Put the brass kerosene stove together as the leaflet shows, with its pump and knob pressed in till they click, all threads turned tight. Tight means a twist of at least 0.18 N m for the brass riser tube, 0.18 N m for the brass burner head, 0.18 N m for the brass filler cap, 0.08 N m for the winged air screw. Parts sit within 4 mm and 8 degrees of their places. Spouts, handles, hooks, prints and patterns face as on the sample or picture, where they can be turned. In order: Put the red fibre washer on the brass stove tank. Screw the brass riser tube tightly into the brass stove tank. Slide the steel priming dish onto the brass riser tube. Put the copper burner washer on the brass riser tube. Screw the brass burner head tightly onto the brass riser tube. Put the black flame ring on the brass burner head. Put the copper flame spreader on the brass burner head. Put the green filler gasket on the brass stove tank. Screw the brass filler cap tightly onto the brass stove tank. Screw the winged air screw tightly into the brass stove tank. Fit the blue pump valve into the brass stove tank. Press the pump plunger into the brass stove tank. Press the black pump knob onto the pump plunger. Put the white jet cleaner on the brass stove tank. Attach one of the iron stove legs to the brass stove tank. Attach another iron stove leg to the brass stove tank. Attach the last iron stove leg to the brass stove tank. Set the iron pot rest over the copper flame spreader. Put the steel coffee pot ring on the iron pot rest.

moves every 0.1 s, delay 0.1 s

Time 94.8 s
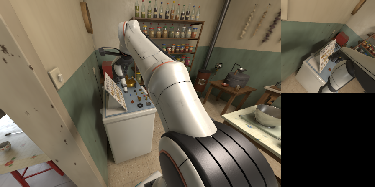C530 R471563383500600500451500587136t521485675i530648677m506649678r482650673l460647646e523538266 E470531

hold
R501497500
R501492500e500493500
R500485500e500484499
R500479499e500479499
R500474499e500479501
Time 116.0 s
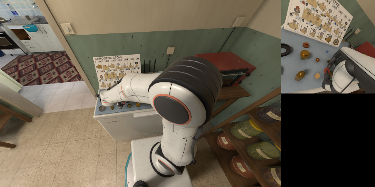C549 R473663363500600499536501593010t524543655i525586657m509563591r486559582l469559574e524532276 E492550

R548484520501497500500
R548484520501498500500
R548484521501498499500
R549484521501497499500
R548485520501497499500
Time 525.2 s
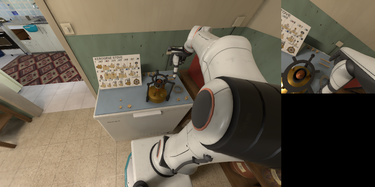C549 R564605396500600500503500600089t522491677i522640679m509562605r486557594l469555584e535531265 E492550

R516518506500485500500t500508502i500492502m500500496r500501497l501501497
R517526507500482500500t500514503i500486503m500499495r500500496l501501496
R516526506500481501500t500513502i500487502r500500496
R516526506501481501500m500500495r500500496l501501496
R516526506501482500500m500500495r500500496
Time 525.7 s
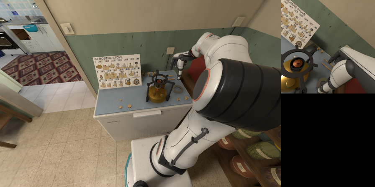C549 R572617399500600499471500596066t522506680i522625681m509561600r486557589l470557580e542532278 E492550

R516527505500482500500t499486497i499514497m500500506r500500505l500499505
R515527505500482500500i499516497m500500508r499501505
R515527505500482500500
R515526505500482500500i500505499r500500502
R515526505500481500500
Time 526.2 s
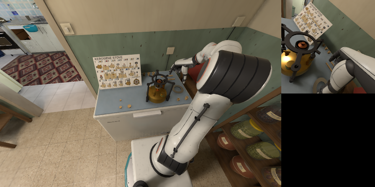C550 R580632402500600499440501580087t521493677i521640678m509562606r486558593l470556585e553538294 E492550

R515527505500481500500
R515526505500482500500
R515526504500482500500
R514526505500482500500
R514527505500482499500
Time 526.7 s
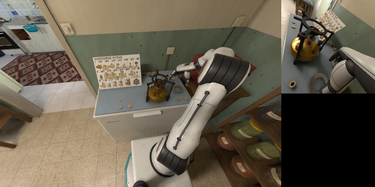C550 R588647405500600499416501554088t521492677i521641678m509562606r486557594l470556585e565549310 E492550

R515526505500482499500
R514526504500483500500
R511525503500486500500
R507524502500491500500
R503518501500495499500
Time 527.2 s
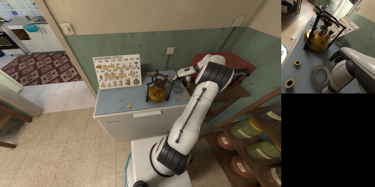C550 R595662407501600499404501528088t521492677i521641678m509562606r486557594l470556585e574563322 E492550

R501511499
R499504499
R499501499
hold
hold
hold
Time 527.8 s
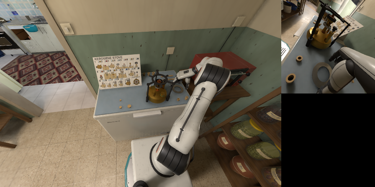C550 R595665407502600499404502526088t521492677i521641678m509562606r486557594l470556585e574565323 E492550

R500501499
R500503499
R500505499501500501500
R499505499
R499505498500500500500
R499504499
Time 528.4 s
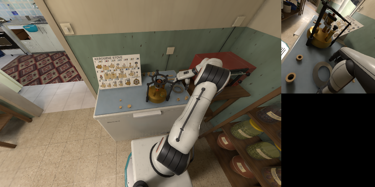C550 R595668408501600500404501526088t521492677i521641678m509562606r486557594l470556585e575566324 E492550

R499505499
R499505499
R499504499
R500504499
R500504499
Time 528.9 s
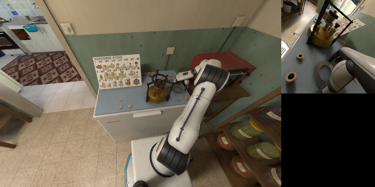C550 R595671408501600499404501526088t521492677i521641678m509562606r486557594l470556585e575567324 E492550

R499505499
R499499499
hold
hold
hold
